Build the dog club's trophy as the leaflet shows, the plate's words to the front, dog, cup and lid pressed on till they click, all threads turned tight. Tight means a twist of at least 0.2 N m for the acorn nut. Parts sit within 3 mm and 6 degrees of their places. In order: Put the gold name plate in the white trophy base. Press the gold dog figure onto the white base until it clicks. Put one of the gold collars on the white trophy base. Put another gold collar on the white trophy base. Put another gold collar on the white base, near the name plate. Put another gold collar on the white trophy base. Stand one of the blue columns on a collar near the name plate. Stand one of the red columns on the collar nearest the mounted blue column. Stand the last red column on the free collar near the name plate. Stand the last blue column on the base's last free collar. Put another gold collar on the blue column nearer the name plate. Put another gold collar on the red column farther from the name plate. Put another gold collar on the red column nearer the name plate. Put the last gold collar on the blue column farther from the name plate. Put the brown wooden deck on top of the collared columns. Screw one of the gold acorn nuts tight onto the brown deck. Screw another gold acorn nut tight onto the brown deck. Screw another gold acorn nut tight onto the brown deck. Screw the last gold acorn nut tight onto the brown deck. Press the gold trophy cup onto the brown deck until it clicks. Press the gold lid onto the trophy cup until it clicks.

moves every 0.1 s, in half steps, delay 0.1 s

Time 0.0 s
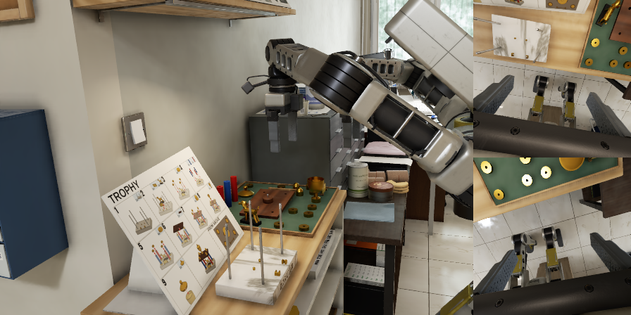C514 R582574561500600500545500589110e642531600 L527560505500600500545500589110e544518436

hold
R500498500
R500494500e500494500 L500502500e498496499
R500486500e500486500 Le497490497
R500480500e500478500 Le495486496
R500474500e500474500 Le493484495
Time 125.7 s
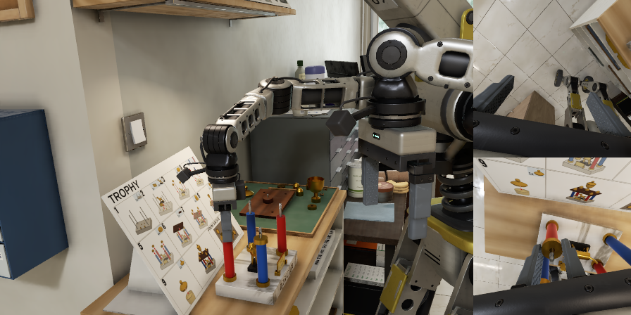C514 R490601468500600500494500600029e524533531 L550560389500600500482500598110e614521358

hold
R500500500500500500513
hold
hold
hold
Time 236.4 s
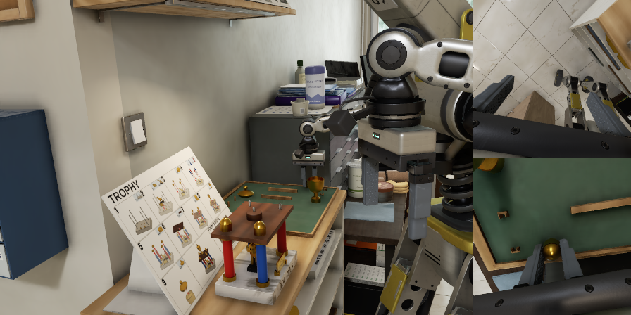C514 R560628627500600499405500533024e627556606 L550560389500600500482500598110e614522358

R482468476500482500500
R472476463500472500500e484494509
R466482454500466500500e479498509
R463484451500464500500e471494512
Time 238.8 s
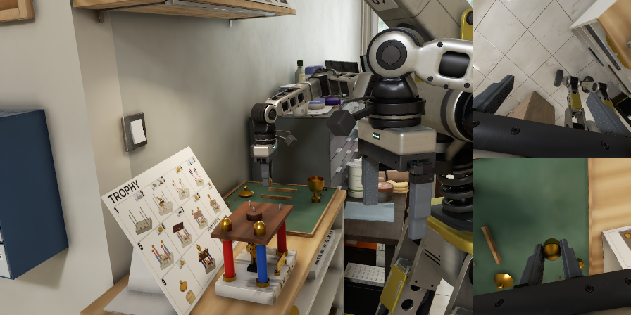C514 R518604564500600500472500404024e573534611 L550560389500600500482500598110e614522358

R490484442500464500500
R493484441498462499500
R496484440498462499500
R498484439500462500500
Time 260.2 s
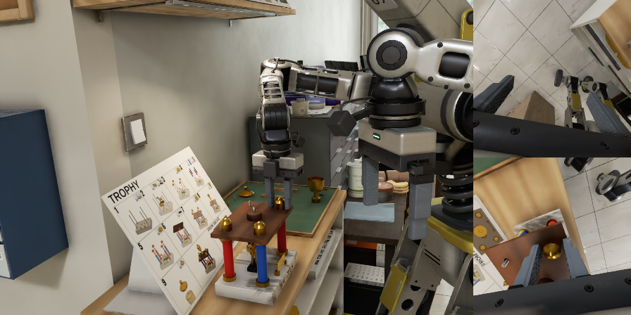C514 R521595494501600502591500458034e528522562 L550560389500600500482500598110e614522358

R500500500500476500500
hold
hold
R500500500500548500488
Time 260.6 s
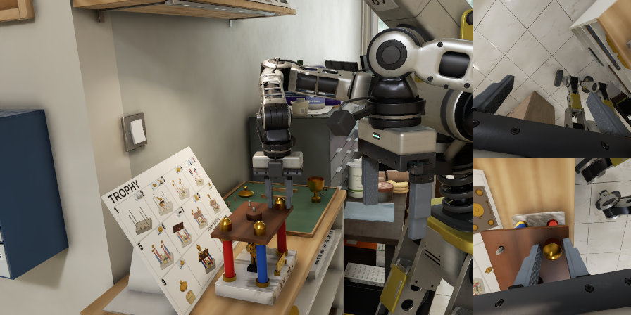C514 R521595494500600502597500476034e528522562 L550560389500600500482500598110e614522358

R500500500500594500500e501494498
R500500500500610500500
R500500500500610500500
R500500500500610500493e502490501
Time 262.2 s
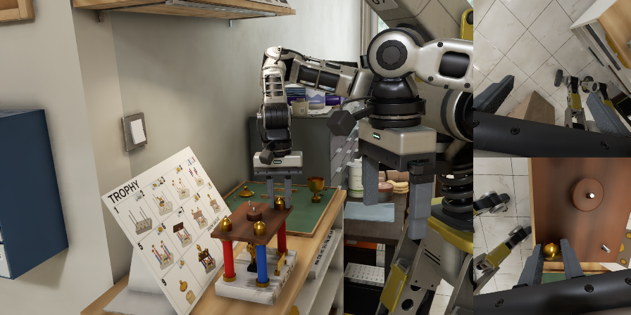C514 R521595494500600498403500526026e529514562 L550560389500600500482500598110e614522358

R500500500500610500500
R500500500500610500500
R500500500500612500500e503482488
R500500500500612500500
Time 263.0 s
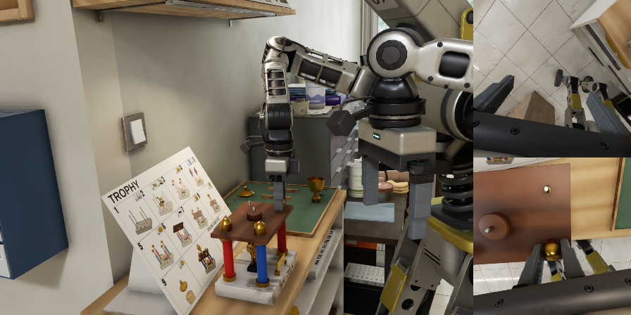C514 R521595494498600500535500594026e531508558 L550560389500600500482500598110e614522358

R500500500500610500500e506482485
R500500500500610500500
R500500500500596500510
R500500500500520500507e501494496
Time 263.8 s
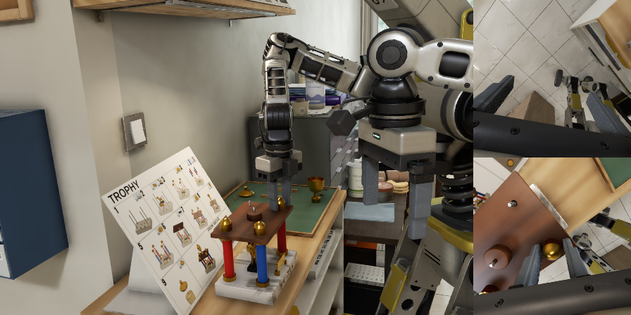C514 R521595494498600501569500573033e531505555 L550560389500600500482500598110e614522358

R500500500500396500500
R500500500500396500500e496516509
R500500500500396500500
R500500500500396500500
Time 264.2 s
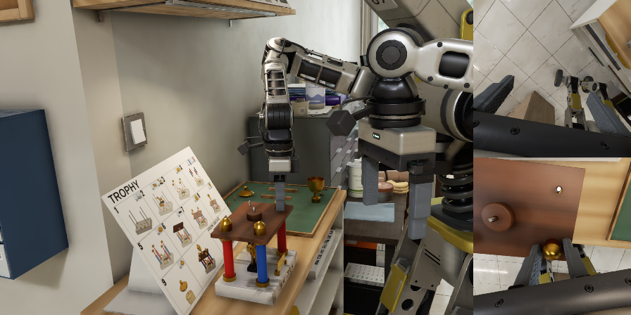C514 R521595494498600500497500600033e531508558 L550560389500600500482500598110e614522358

R500500500500396500500e498512510
R500500500500396500500
R500500500500396500500
R500500500500396500500e498514506
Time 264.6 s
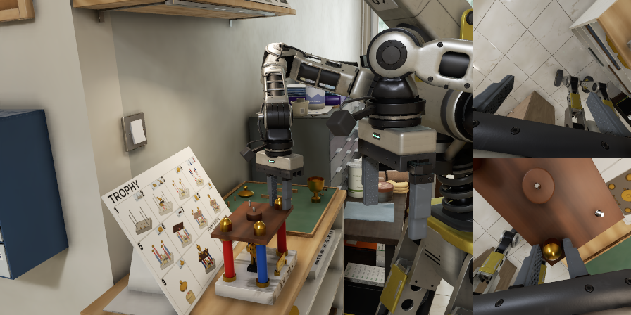C514 R521595494499600498427501569033e530512561 L550560389500600500482500598110e614522358

R500500500500396500500
R500500500500396500500
R499502502500396500500e497510501
R500500500502396501500
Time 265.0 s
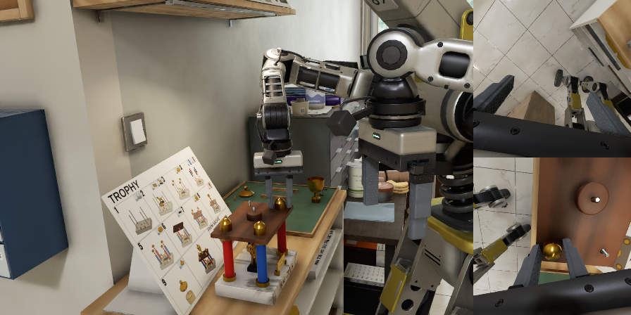C514 R521595494501600497400501497033e529515563 L550560389500600500482500598110e614522358

R500500500500396500500
R500500500500396500500e497512501
R498500499500396500500
R501500498500394500500e497508497
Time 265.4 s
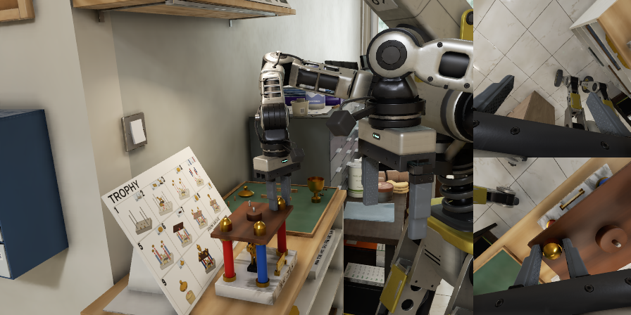C514 R521595494502600499431500427033e529518563 L550560389500600500482500598110e614522358

R500500500500396500500
R500500500500396500500
R500500500500396500500e498504499
R500500500500396500500
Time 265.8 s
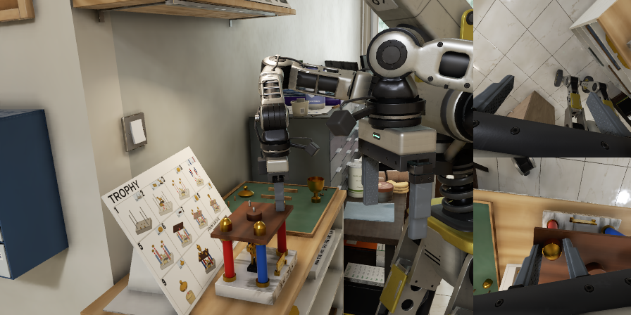C514 R521595494502600501503501400033e528520562 L550560389500600500482500598110e614522358

R500500500500410500486
R500500500500486500500e500500500
R500500500500566500500
R500500500500604500500e503490503
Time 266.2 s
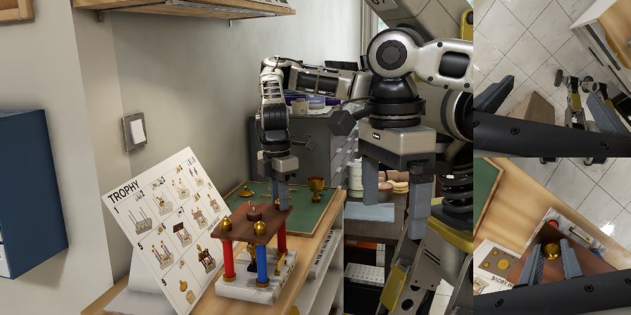C514 R521595494502600501535501406026e528521562 L550560389500600500482500598110e614522358

R500500500500612500500
R500500500500610500491
R500500500500610500500e503488499
R500500500500612500500
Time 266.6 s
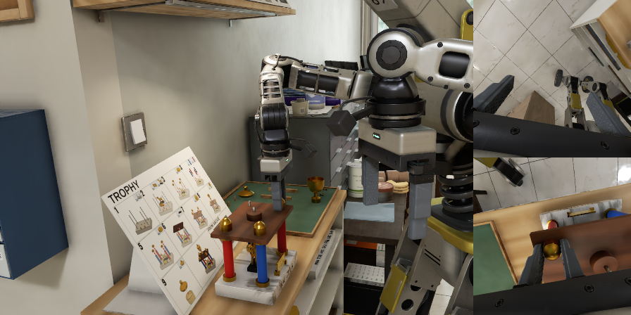C514 R521595494502600499455501411026e528520563 L550560389500600500482500598110e614522358

R500500500500612500500
R500500500500610500500e503486497
R500500500502610501500
R500500500502610501500
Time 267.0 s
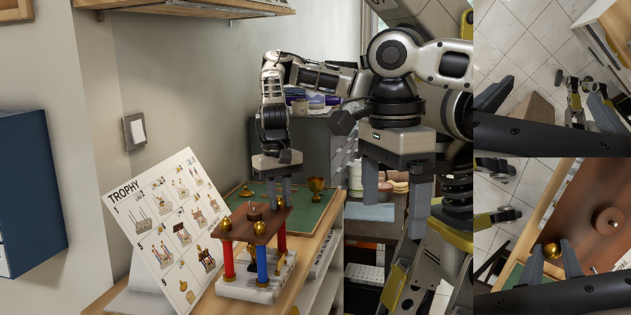C514 R521595494501600498404501473026e529517563 L550560389500600500482500598110e614522358

R500500500500610500500e504484495
R500500500499612502500
R500500500500612500500
R500500500500610500500e502486490
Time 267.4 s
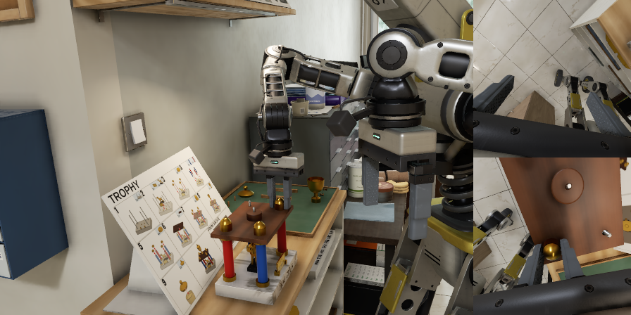C514 R521595494499600498416500554026e530513561 L550560389500600500482500598110e614522358

R500500500500610500500
R500500500500610500500e503482488
R500500500500612500500
R500500500500612500500e504482484
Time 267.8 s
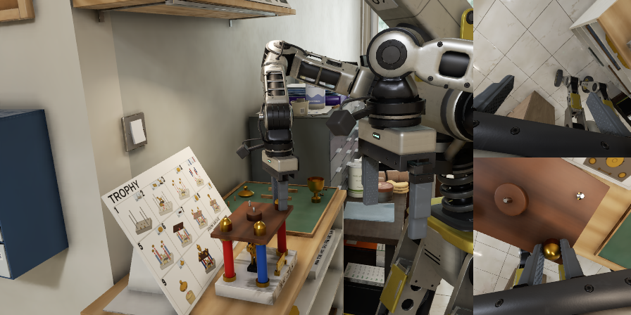C514 R521595494498600499483500598026e530510559 L550560389500600500482500598110e614522358

R500500500500612500500
R500500500500612500500
R500500500500604500500e504484484
R500500500500566500500
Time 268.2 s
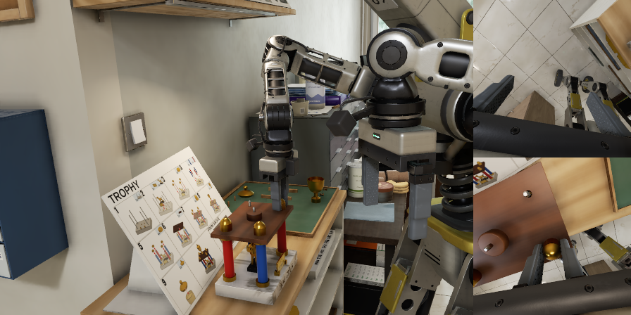C514 R521595494498600501561500579025e531507557 L550560389500600500482500598110e614522358

hold
hold
hold
R499500502500532500500
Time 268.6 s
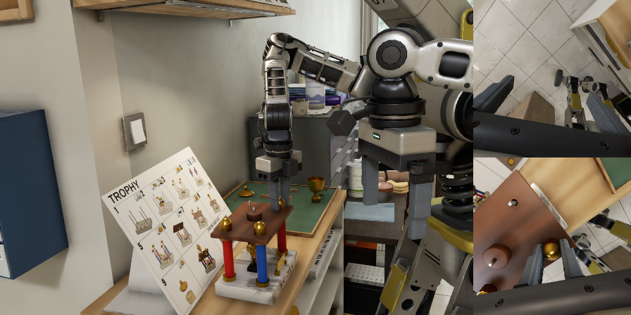C514 R521595494499600501574500567025e531505555 L550560389500600500482500598110e614522358

R499500502500556500500
R500500500500542500500
hold
R500500500500504500500
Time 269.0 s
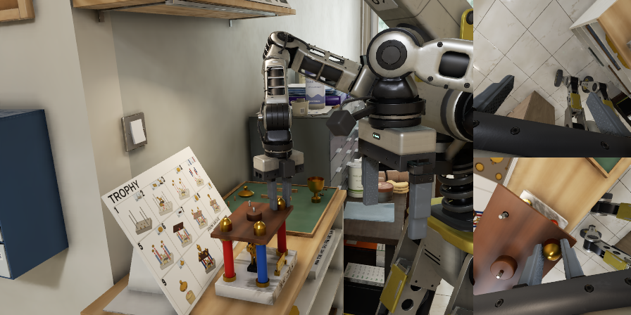C514 R521595494499600501589500545026e531505555 L550560389500600500482500598110e614522358

hold
R500500500500502500512
hold
hold
hold
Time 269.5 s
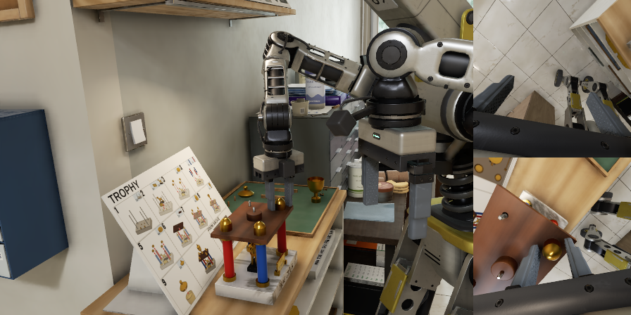C514 R521595494499600502590500545038e531504555 L550560389500600500482500598110e614522358

R500496500
R500480500
R500462500
R498450506500494500500e516474513
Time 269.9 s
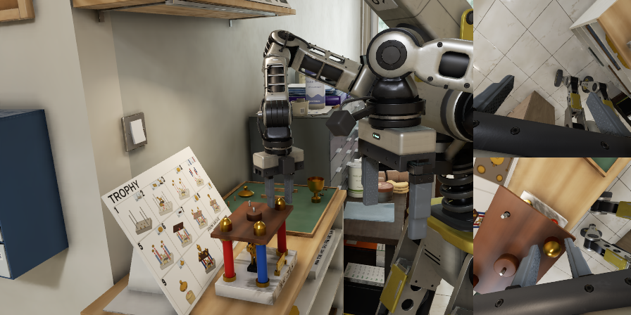C514 R521592494499600501590500544038e532504555 L550560389500600500482500598110e614522358

R494452510500486500500e516478519
R486472525500472500500
R480496539500456500500
R473508552500444500500
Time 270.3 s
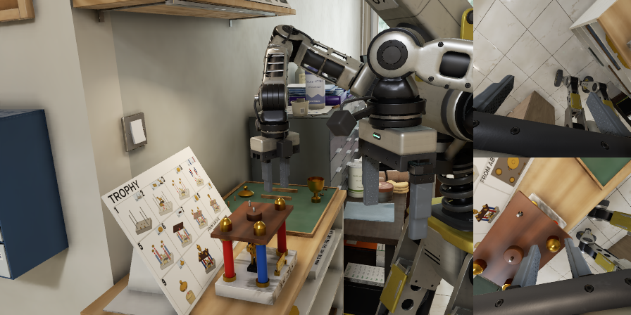C514 R519584498499600501581501558038e535500560 L551560389500600500482500598110e614522358

R471512557502438501500
R471512557501434498500
R471512557501434498500e514522546
R468512558500434500500
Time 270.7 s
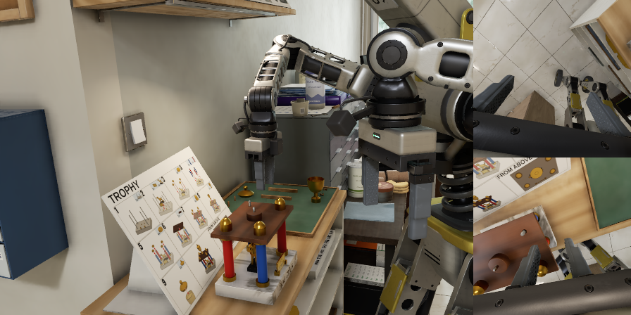C514 R513587510499600500546500589038e537506572 L550560389500600500482500598110e614522358

R470512559500434500500
R471516557500432500500
R469518557502432501503e514540542
R470520559502434501500
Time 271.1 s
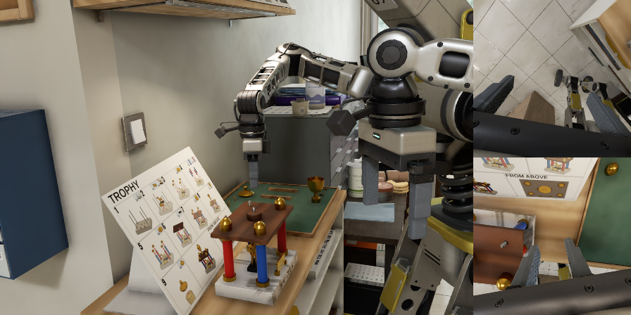C514 R506590523499600499497501600038e540512582 L550560389500600500482500598110e614522358

R470524559500434500500
R471528557500434500500
R471528557502434501500
R470532559502432501500
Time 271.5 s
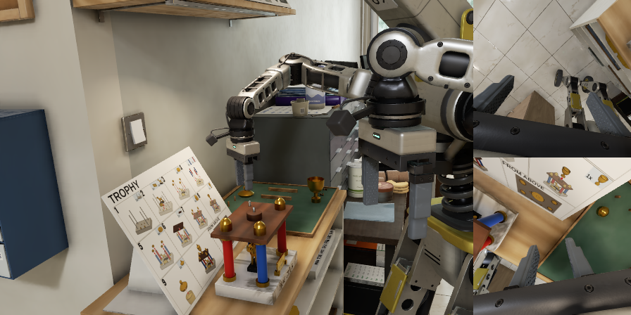C514 R500595536499600499450500587041e544520590 L550560389500600500482500598110e614522358

R470534559500432500500e511514515
R469536557500434500500
R469536557502434501500
R470536559502434501500
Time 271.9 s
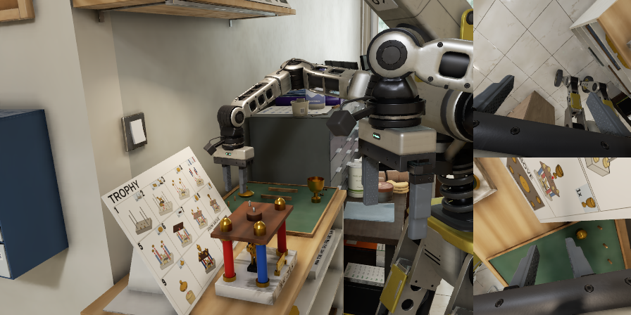C514 R494603549500600499414500552041e546524593 L550560389500600500482500598110e614522358

R470534559502434501500
R472532554500438500500
R476530544500448500500
R484532530500466500500
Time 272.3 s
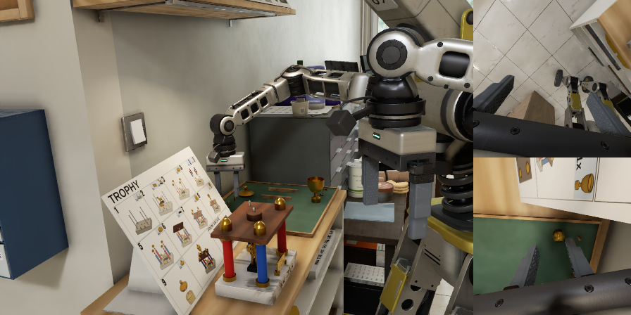C514 R487610561500600499400500507041e546529594 L550560389500600500482500598110e614522358

R492530514501482503500
R498518506501492503500e497498497
Re497492497
R500498500500500500500
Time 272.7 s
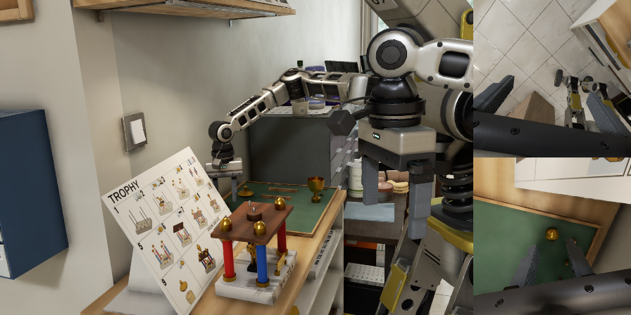C514 R486615564500600500400500494041e545532594 L550560389500600500482500598110e614522358

hold
R500502500
R500518500
R500536500
R500552500501500498500
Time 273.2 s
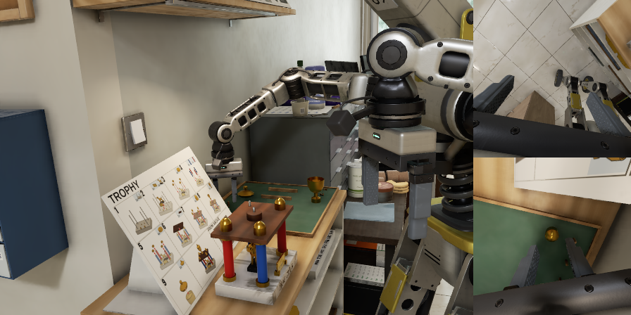C514 R486617564500600499400500494041e545532593 L551560389500600500482500598110e614522358

R500558500
R500550500e494534493 Le500500500
R500536500
R502520501
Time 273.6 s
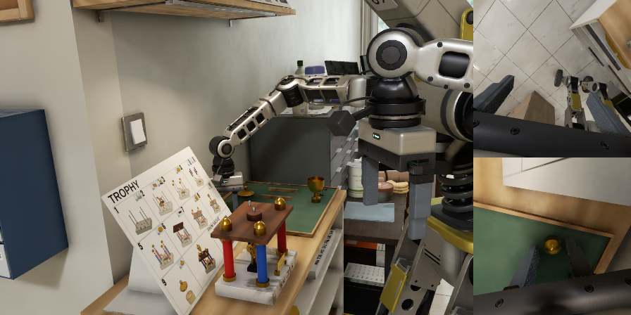C514 R486628564501600500400501494041e542538591 L550560389500600500482500598110e614522358

hold
hold
R500500500500500500477
hold
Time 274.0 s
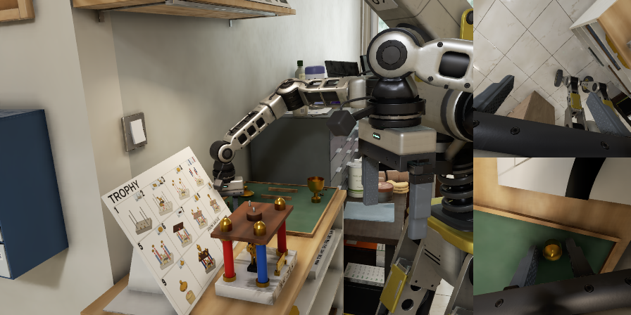C514 R486631564500600500400500494041e542539591 L550560389500600500482500598110e614522358

R500500500
hold
R500496500500500500492
R500478500
R503458499500498500500
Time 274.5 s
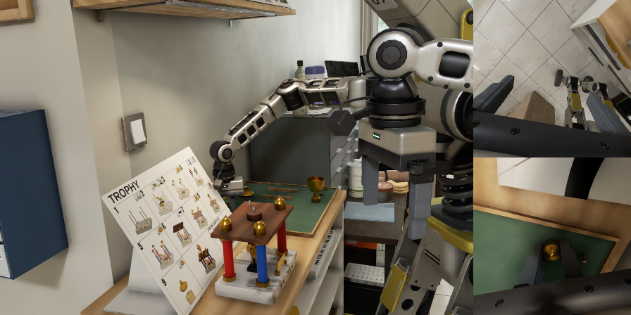C514 R486630564501600500400501494024e542539591 L550560389500600500482500598110e614522358

R514450493500490500500
R528452489500480500500
R541454484500470500500
R549456479500464500500
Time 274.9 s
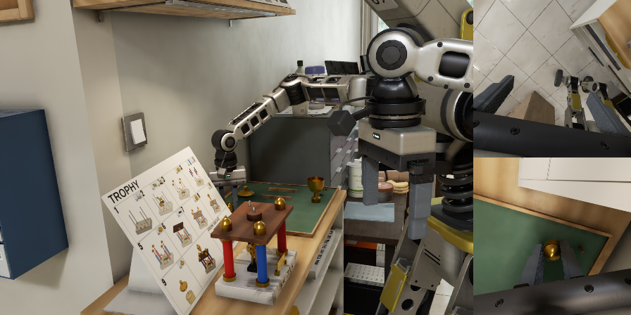C514 R489621563500600500401500487024e546535595 L550560389500600500482500598110e614522358

R550456477500464500500
R550456477501462498500
R546458475501462498500
R540462475498462499500e517486511
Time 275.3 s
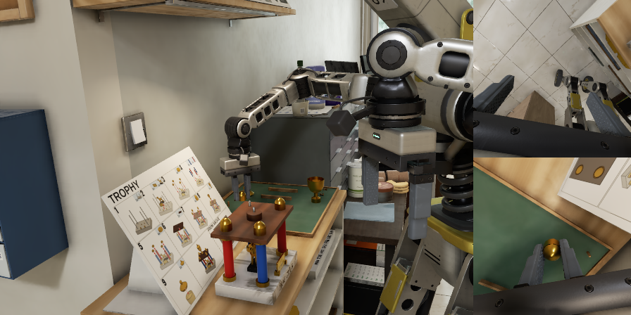C514 R500611558500600500408500460024e553532600 L550560389500600500482500598110e614522358

R533466472498462499500
R527470470501462498500
R518476466501462498500
R509480465500462500500
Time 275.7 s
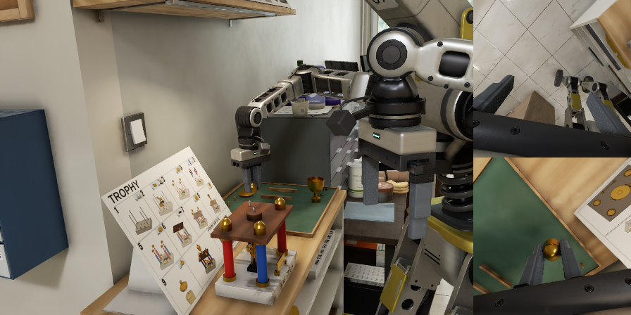C514 R507603552500600500424500435024e556530602 L550560389500600500482500598110e614521358

R503484465500462500500
R499486463500462500500
R496486460500464500500
R496488462498464499500e475482475
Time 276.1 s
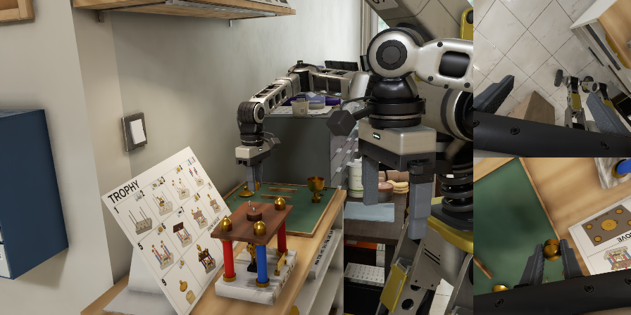C514 R508599544500600500446500416024e552528599 L550560389500600500482500598110e614521358

R496488462498462499500e474484473
R494486461500462500500
R496488462500462500500
R496488462500462500500
